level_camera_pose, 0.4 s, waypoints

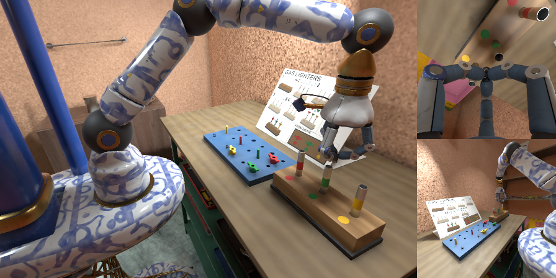R 265 277 418, -1 100 0, 83 0 56, 7, tips 0 -12 131, 10 5 131, -10 6 131. Base. Camera 456, -3 45 89, 100 6 0
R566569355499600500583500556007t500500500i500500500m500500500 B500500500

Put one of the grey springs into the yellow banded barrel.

R575572341500600500583500555000t500504497i493496495m507495495
